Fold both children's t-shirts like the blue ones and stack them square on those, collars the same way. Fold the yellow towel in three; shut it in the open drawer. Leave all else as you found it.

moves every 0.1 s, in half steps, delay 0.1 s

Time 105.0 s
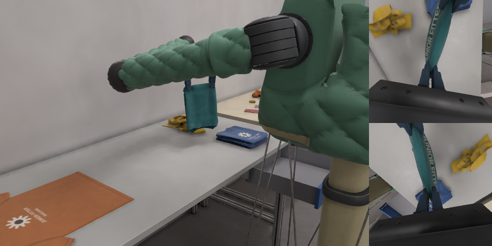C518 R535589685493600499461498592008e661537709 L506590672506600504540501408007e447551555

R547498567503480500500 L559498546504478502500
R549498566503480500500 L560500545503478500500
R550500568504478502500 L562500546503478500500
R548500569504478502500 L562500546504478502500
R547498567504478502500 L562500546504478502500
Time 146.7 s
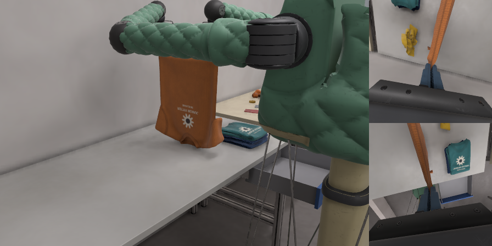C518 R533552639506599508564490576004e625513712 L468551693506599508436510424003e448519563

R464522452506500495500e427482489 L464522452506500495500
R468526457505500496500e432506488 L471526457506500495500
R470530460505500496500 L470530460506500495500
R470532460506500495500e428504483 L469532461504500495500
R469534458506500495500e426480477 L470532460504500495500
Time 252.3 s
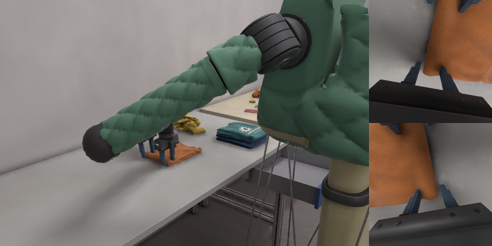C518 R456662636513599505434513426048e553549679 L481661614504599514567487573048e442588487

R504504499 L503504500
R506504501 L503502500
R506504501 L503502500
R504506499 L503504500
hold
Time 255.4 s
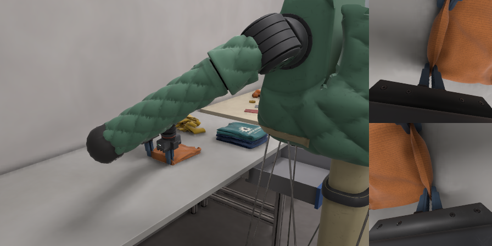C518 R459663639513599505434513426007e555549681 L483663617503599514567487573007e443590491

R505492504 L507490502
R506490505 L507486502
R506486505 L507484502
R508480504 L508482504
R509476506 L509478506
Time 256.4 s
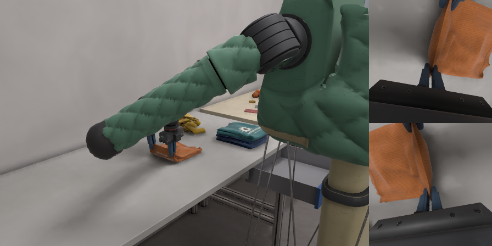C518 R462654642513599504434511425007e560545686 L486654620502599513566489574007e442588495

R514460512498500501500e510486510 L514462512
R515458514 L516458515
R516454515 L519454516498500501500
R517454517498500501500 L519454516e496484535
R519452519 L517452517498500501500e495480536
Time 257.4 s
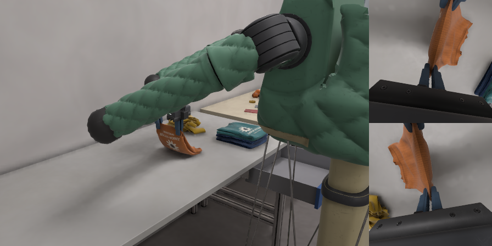C518 R470631651510599502434508425007e573531696 L494631629500599511567492574007e440580509

R520452517498500501500 L519452519
R520454517 L520454517498500501500
R519452519498500501500 L520454517497500502500
R517452517 L519452519e504478542
R520454517498500501500 L520452517498500501500e503476540
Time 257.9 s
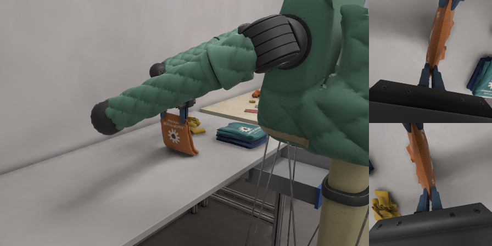C518 R475619656509600500434506425007e582523701 L499619634499600509567494574007e441577519

R519452516497500502500 L519452516498500501500
R520448517498502501500 L519448516498502501500
R520444517498506501500e522480509 L517446513498504501500
R523442518498508501500e523476508 L516444511500506503500e500490520
R523440518498510501500e526480508 L517440510498510504500e502470536
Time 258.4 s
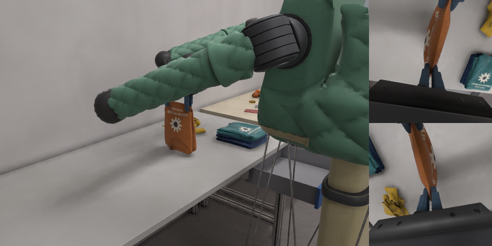C518 R481605662508600498432504427007e591517705 L504605639498600507568496573007e441570529

R523442518498512501500e526484508 L517442510497512502500e496452538
R524446519498514501500e528486507 L516446511497512502500e489432536
R525454521498514501500e529490509 L514454509498514501500e490436530
R525462521497514502500 L513460510498514501500e499458528
R527468523497514502500 L514470512498514501500
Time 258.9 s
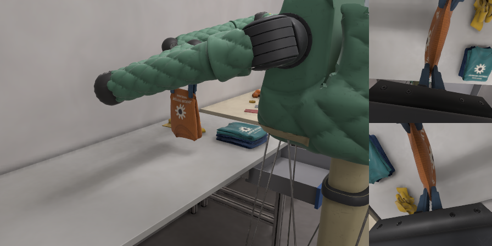C518 R487591668505600496424501435007e602510708 L508591643496600506576499565007e439556538

R529478523498514501500 L517480513497516502500
R529488523500516503500 L518486514498516504500
R523494518500512503500 L513492510500510503500
R512496506 L507496502
R503498498500502500500 L500498497500502500500
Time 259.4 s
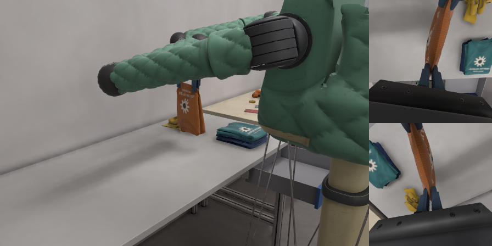C518 R495587675502600493417498445007e614509711 L512586647495600504583502555007e441551545

hold
R499496496
L502496496
hold
R499496496 L502494493
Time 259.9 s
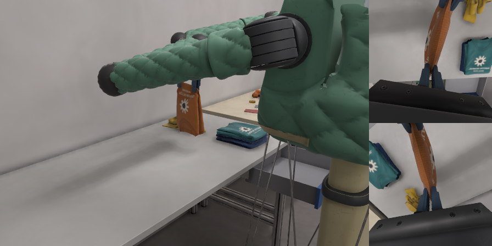C518 R495587675502600493416498445007e614509711 L512586647495600504584502554007e441551545

R498496494
hold
L499498496
hold
hold
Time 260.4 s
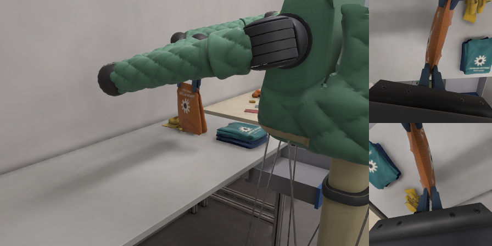C518 R495586674502600493416498445007e614509711 L512586647495600504584502554007e441551545

hold
R513490508500508500500 L506492505501508502500
R527484520498516501500e525498504 L510488513501516502500
R536486525497520502500 L515488517500518503500
R539490529498522504500 L519490519498520504500
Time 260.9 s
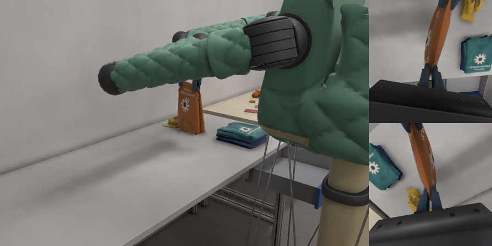C518 R497585677501600493413498450007e618508711 L513585649494600505587502549007e442550547

R539492529500522503500 L518492521498522504500
R537494527500522503500 L515494521498522504500
R539494529498522504500e544508502 L514494519500522503500
R539494529498522504500e546502501 L517494520501522504500
R541492529499524506500 L517494523499522506500
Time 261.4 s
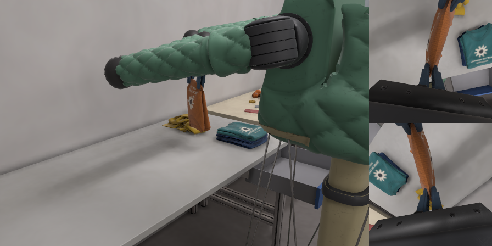C518 R508584686496600491405494469007e633509712 L518584655492600504595506531007e445547554

R543494531499524506500 L518494524499524506500
R544494532499524506500 L519494526499524506500
R543496531501524504500 L517496527500522507500
R543496531501524504500 L517496527500522507500
R540496527500522507500 L515494527500522507500e523484535
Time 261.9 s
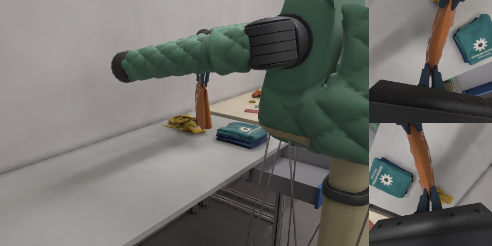C518 R520583695489599492401489492007e651510712 L523584663487599506599512510007e450543563

R540496527500522507500 L516494528500522507500e522480533
R541494529500522507500 L517496530502522506500
R541496529502522509500 L517498533502522509500
R540498527501522512500 L518498531503522510500
R541500529501522512500 L519498533504520512500
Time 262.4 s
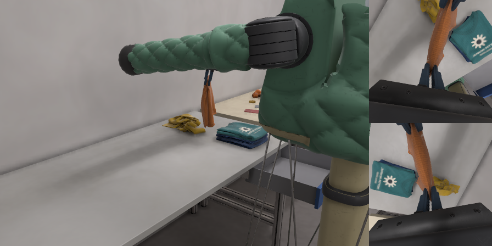C518 R531583704481598495403481512007e668513709 L527584672482598509598519489007e455538571

R541502529502522513500e551508485 L517502533503520515500
R541504529503522515500e554508482 L518504534503522515500
R541504529506522515500e553508481 L519504536506522515500
R540504527507522517500 L521506535507520517500
R539504526506522518500 L518504534509518518500
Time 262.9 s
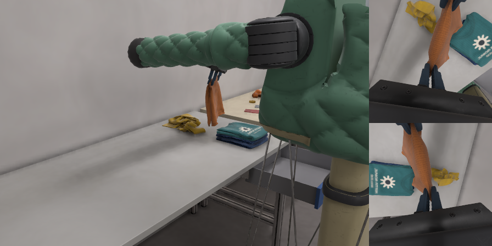C518 R543585713468595503410468531007e685515703 L532585683472594517590532471007e462533580

R537506527507520517500 L518506534507518517500
R535508524507518517500 L517506533507518517500e534484532
R531506522507516517500 L517506530509516516500
R530506520509516516500 L516506528509514516500
R527504517510514513500 L513504525508514514500
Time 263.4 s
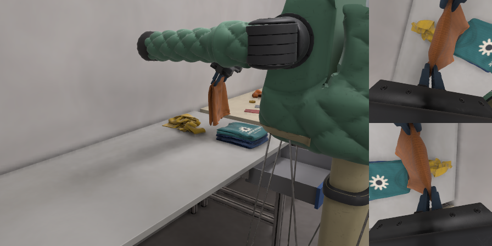C518 R553588721455588516424452544006e701518696 L537588693461587529578548460007e470528587

R525504517508514511500 L512504523508512511500
R521504515508512511500 L510502520508510511500
R518504511507510510500 L510504517507510510500
R516500508504508509500 L509502516506510508500
R513500508504508509500 L508502511505508506500
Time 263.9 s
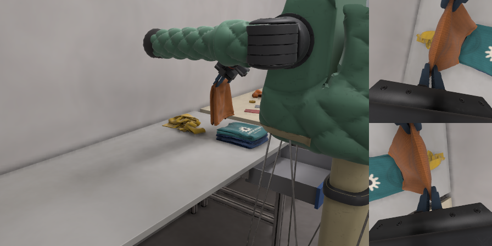C518 R559590726448581529435441548006e710519690 L541590700455580539567559456007e475526591

R512500506505508506500 L506500508505506506500
R510500503 L506498505504504505500
R506498501502502503500 L504498502
R503496500502502503500 L503498500503502500500
hold
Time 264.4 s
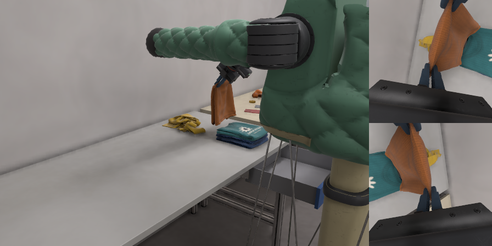C518 R562591729446577533440437549006e713520688 L542591703453577544562564455007e477525593

R500496497
hold
hold
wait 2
L499496496
L498496497
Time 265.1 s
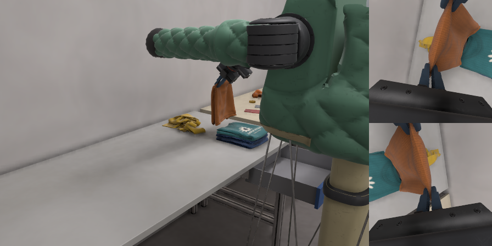C518 R562591729446577534441436549006e713520688 L542591703454576545562564455007e477526593

hold
hold
hold
hold
hold
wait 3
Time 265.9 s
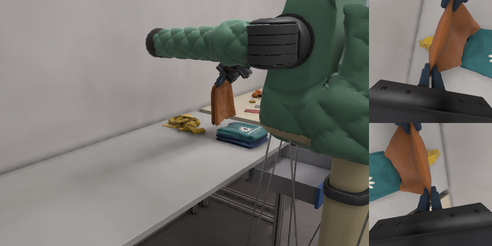C518 R562591729446577534441436549006e713520688 L542591704454576545562564455007e477526593

hold
hold
R498500497501502502500 L498502497500502503500
R494506499501504502500 L494506499
R491514502 L491514502e509508506
R488522504 L490522503
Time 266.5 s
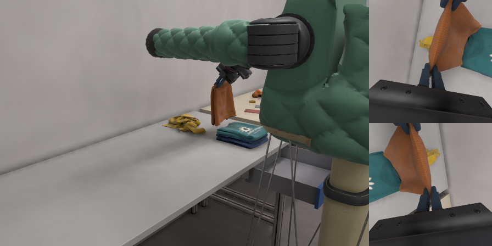C518 R562592729446576535442436550006e713520689 L541592704453576545561565454007e477526593

R491526502501500502500 L491526502501500502500
R494528499 L494528499502500503500
R502524493502500503500 L502522493
R510516487 L510516487
R523512478 L522512479502500503500
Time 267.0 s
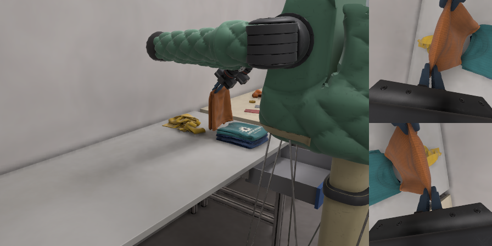C518 R560599730445575536443435549006e710521691 L540600705452575546560566455007e477529593

R531508472504500502500 L531510472
R533506471 L535508469502500503500e518512511
R531508472502500503500 L531508472502500503500e520508513
R528508474504500505500 L528508474502500503500
R528508474504500505500 L529508476502500503500
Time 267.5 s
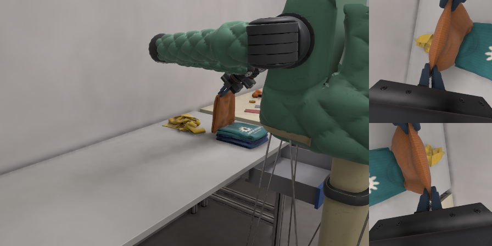C518 R568603724443573537444432548006e717521686 L547603698451573547559568456007e479531594

R528510474 L529510476502500503500
R528512474502502503500 L528512474502500503500
R527514475 L527514475502500503500
R525516477502500503500 L525516477
R525518479 L523518478502500503500e521512512
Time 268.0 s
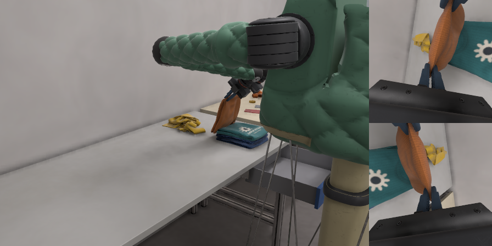C518 R575607718442571539446430546006e723520680 L555607692449571549557570458007e483534596

R525520479501500502500 L523520478
R519518481501500502500 L520518480
R515516484 L515516484
R509510488 L509510488501500502500
R507504492 L505504494
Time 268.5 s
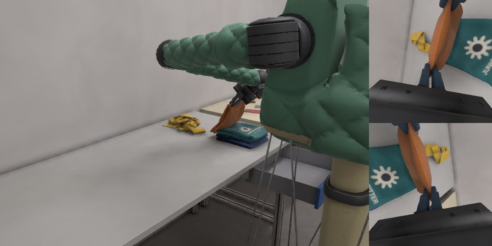C518 R581613713440570540447428546006e727520677 L561613688448570549556572458007e486538598

R504500495501500502500 L502500496
hold
hold
hold
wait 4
R504500495 L505500494
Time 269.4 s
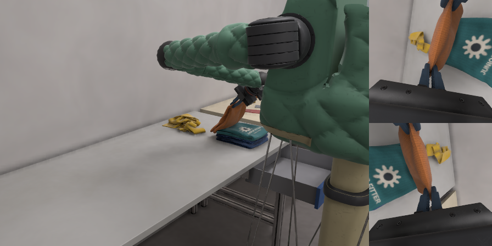C518 R582614712440569540447428545006e727520677 L561614687447569550556572459007e486538598

R507504492 L508504491
R515510487501502502500 L515510487501502502500
R520516480e507506492 L520516480
R525522477502500503500 L527522475502500503500
R528524477504500505500 L529526476504498505500
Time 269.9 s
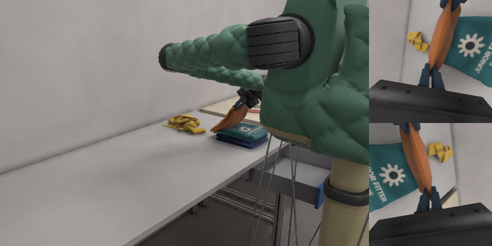C518 R585618710440568541448427545006e729520676 L565618684447568550555573459007e488540598

R529528476504500505500 L528526477504498505500e532520513
R527528475 L527530475502500503500e531520512
R525530477502500503500 L527530475502500503500
R525530477504500505500 L525530477504500505500
R525530477504500505500 L525530477504500505500
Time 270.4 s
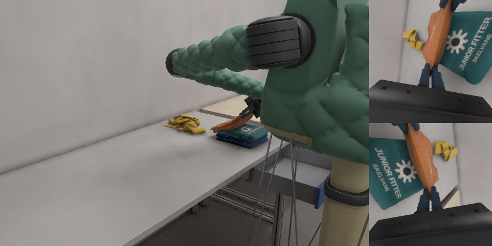C518 R593626704437565543451424543006e732520673 L573626678444565552552576461007e495546601

R525530477504500505500e495500506 L525532477504500505500
R526532478505500506500e488498511 L525532477504500505500e530550500
R525532479505500506500e485498513 L523530478505500504500e527566493
R523532478504500505500e485502516 L523534478506500505500e527560493
R523532478504500505500e483502517 L523532478505500506500e530556493
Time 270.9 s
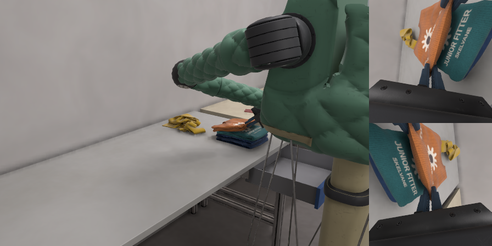C518 R600636698434560545455420540006e731520673 L580636673442561554549579464007e501557601

R520528480505500506500e480504520 L523530481505500506500e527566485
R517524483505500506500e480506520 L520526483504500505500e523570481
R513516488e483506515 L512518486502500503500e517554483
R508508491 L507508490502500503500e513534488
R504502495 Le511520494
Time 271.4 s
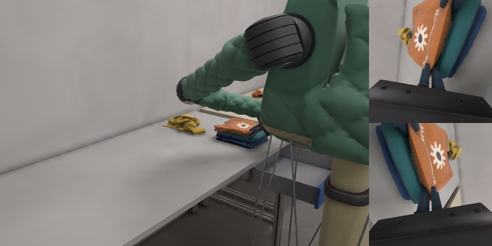C518 R605643695432556547458417538006e728520677 L585643669439556556546582467007e505573596

hold
R500496497501502502500
R500496497
hold
hold
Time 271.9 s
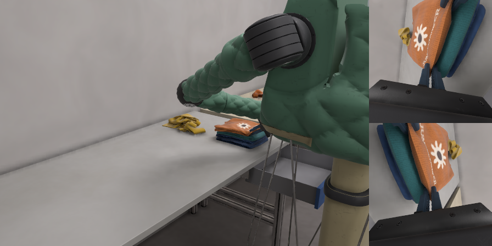C518 R605644694432556547459417538006e727520677 L585644669439556556545583467007e506575595

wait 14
R504492495502500499522 L504494495502500499521
R507490492502498499500 L507490492
R509488488 L510488490
R512486486 L513486488
R515486487 L514486485
R515486487 L514488485
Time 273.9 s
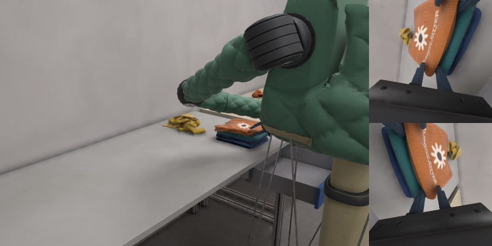C518 R607642693432556547458417537028e730519675 L587642667439556556546583468028e506575595

R515488484 L517490485
R517490483 L518490484
R515492487 L517492485
R510494490 L512494489
R504496492
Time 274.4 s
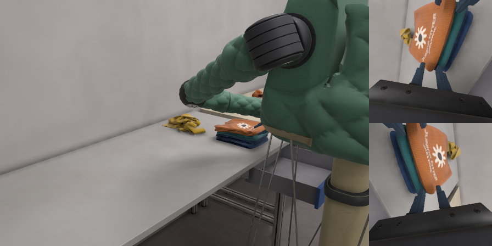C518 R611640689432556547458417537028e733516671 L591640664439556556546583468028e508576596

R501498494 L502498496
hold
hold
hold
hold
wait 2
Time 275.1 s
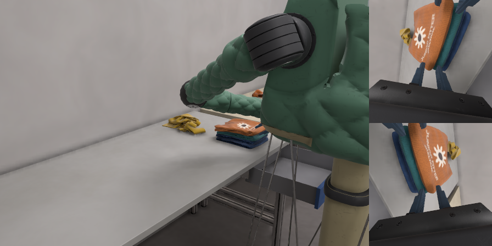C518 R612640689432556547458417537028e734516671 L592640663439556556546583468028e509577596

hold
R499496496499500498500 L500496497
R499492496496500498500 L502492496498500497500
R502488496495500496500 L501488494495500494500
R505484496494500492500 L502484493494500492500e494496499
R505478494490500487500 L504478492492500489500e492496499
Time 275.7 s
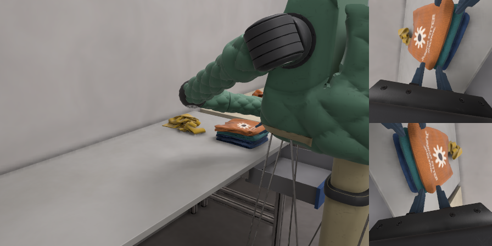C518 R612639688433559545456420539028e735515670 L592639663441559555548580466028e508577595

R505472494489500486500 L503474490489500486500e485500493
R504470495487500482500 L498470491487500482500
R503466498486500481500 L498466491484502482500
R502464496486500481500 L498464491484502482500
R503462498485500479500 L497462492485502479500
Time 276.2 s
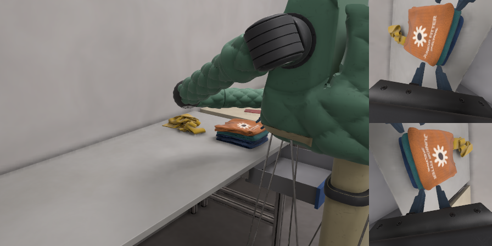C518 R613631688444574537444433548028e737507666 L592631661451574547559567456028e502577593

R500458500483498480500 L495458494485502479500
R494458502485498483500 L488460494485500483500
R487456510487500482500 L478456501487502485500
R480452517487502482500 L469452508487502482500e468488487
R469450525487502482500 L458450514487502482500
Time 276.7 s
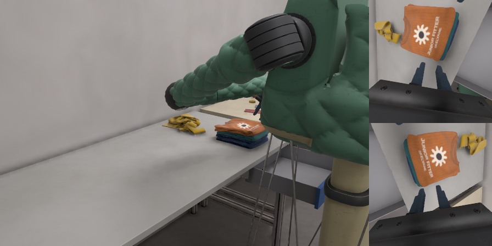C518 R612620690458587526433451556028e734495667 L589620661466587536569549446028e494577588

R461448531485500483500 L449448518488502484500
R456450535487500485500 L441450524488502484500
R453452537488502487500e475550533 L437452526488502487500
R449454542489502486500e470568540 L434452529488502487500
R447458546489500486500 L433458530490502487500
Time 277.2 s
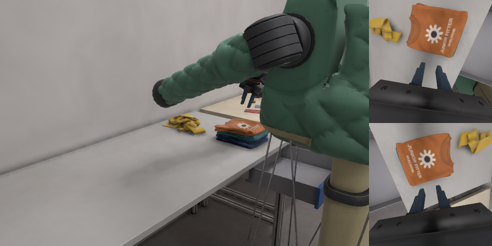C518 R600607700472595514428469562028e729499674 L573607668481595525574530440028e482573582

R448466544489500488500 L434466529492502489500
R448470544490500490500 L431470531492500489500
R452478543493500490500 L437478526493500490500
R454484542494500489500 L438484524493500490500
R455488540496500491500 L442488523494502492500
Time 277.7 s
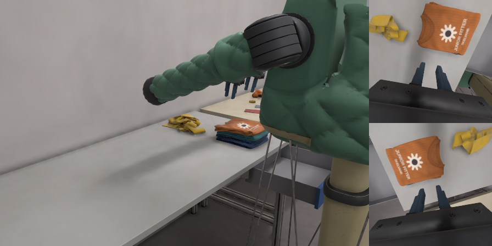C518 R586600714482598505425483564028e718517685 L555600677492598516576517437028e474569578

R455490540494500492500 L442490523492502493500
R454492542494500492500 L439490525492500493500
R455492543495500494500 L440492527495500494500
R453492544495500494500 L437492526495500494500
R452492546495500494500 L437492526495500494500e495482504
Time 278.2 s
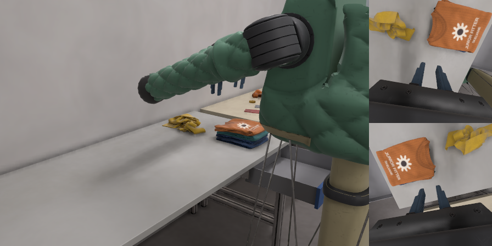C518 R573598726490599499424493564028e703533694 L538598685499600510576507436028e470567575

R453492544498500494500 L437492526496500495500
R456494542499500496500 L441494524498500497500
R460494537498500497500 L447496522498500497500
R467494532 L457496516
R475494526500500497500e449520515 L465494513499500498500
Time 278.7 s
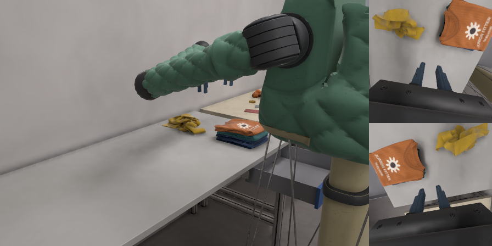C518 R561597739494600495423499564028e686544700 L522597692504600506577501436028e467563575

R480496517 L473494510
R486494511 L482494506
R492496506 L490496503
hold
hold
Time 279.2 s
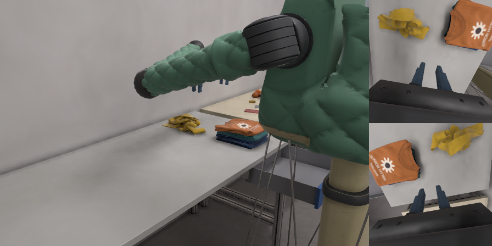C518 R556597743495600495423500564028e679546702 L516597695504600505577500436028e467561575

R500496497 L500496497
hold
R499496498500500500512 L499496496502500499522
R498496497500502500500 L496496491
R496496495500504500500 L492496486
R491498494500508500500 L488496477502500499500
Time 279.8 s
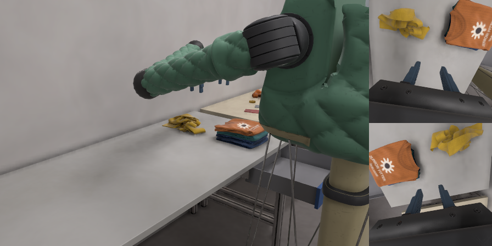C518 R556597743495600495424500565040e678546703 L515597694505600506577500436050e466561574

R488498494500512500500 L481494467505500496500
R482500493502516499500 L471494457506500495500
R478502494500518497500 L465494446505500494500
R475504493500522497500 L457494435507500492500e460516440
R474506495502526499500 L453494430508500494500
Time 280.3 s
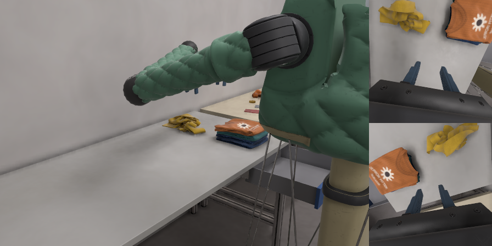C518 R551598742496600495434501575040e674548703 L508596684509599511577500436050e458565563

R471508491502528499500 L449494424510500493500
R471510491500528497500 L450494422508500491500
R472510493500528497500 L449494424508500491500
R471512494503530498500 L447496422508500491500
R474512495503528498500 L451496424508500491500
